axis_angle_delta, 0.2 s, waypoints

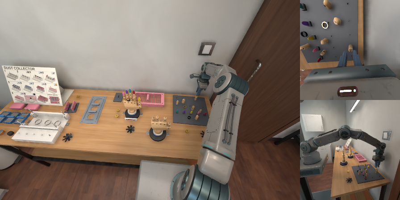R 727 -148 98, 0 1 -100, 100 0 0, 18. Base. Camera 2 158 785, 66 7 -75, 10 -99 0

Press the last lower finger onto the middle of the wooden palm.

position: 0.2 -0.3 -0.8; rotation: -0.66 -0.73 -0.15 0.9
base: 0.0 0.0 0.0
